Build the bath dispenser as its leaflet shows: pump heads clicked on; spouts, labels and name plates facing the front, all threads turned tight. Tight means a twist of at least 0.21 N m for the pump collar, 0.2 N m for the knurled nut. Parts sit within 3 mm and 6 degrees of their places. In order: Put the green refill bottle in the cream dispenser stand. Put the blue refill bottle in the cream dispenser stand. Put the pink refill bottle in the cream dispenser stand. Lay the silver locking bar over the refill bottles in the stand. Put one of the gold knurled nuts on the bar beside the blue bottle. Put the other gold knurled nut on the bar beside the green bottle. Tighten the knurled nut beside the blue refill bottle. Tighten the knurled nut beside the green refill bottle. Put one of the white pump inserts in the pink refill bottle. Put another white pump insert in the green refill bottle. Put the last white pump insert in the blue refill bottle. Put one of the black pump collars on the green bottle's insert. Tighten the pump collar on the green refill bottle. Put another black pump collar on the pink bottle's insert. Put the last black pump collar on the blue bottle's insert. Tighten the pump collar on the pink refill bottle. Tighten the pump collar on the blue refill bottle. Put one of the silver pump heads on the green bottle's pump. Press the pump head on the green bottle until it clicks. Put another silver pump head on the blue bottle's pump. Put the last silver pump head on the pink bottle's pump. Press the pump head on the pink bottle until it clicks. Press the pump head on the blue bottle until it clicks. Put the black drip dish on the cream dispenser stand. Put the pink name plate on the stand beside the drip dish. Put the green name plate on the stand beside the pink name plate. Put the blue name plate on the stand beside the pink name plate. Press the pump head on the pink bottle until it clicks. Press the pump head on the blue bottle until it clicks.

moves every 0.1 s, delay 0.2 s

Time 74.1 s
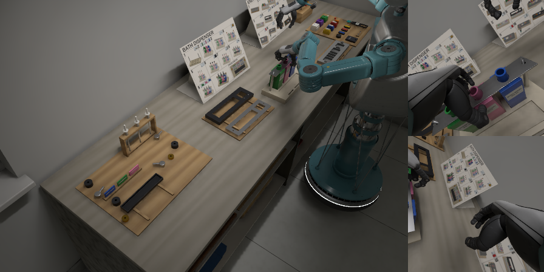C546 R613728687500600500400500504033t514523624i524571626m507571625e702676719 L606750630505599514581504441036t515489612i515419612m507456570e608706537

L479470486496500501500m500500501
L467475478495500502500m500500499
L461481473495500502500
L460485472495501502500e502485478
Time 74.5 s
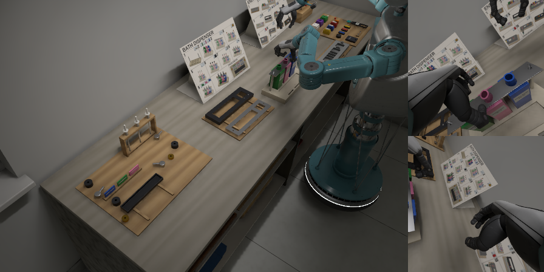C546 R613728687500600500400500504033t514523624i524571626m507571625e702676719 L602741627504599511581503441035t515488611i515419612m506456575e607700535

L460488472495501502500e503487479
L464491475496500502500e503491484
L470494479496500501500e502494489
L481496487497500501500
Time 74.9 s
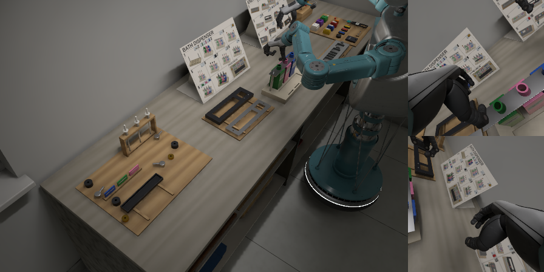C546 R613728687500600500400500504033t514523624i524571626m507571625e702676719 L585734616502600504580501440035t515488610i515419612m507456574e608694526

L492499495
L499500499
hold
hold
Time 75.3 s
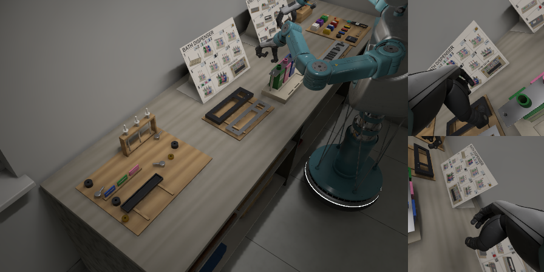C546 R613728687500600500400500504033t514523624i524571626m507571625e702676719 L576732610500600500580500440035t515488610i515419612m507456574e609692523

B500501500
B501505500
B502511500
B504517500
B505522500
